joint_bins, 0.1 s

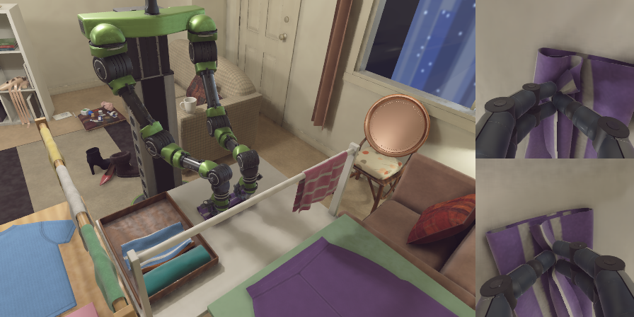R joints -16 36 62 -6 -87 -161, 612 -62 34, -47 0 -88, -88 7 47, 0, tips 0 -8 147, 12 6 147, -12 7 148. L joints -13 31 70 -3 -89 -167, 596 95 35, -47 0 -88, 88 2 -47, 0, tips 0 7 146, 12 -7 148, -12 -4 147. Torso joints 551. Base. Camera 1386 -563 1004, -63 50 -59, 60 80 5

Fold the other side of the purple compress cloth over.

128 128 128 128 128 128 0 128 128 128 128 128 128 128 128 128 128 127 129 128 128 128 1 128 128 128 128 128 128 128 128 128 128 128 128 128
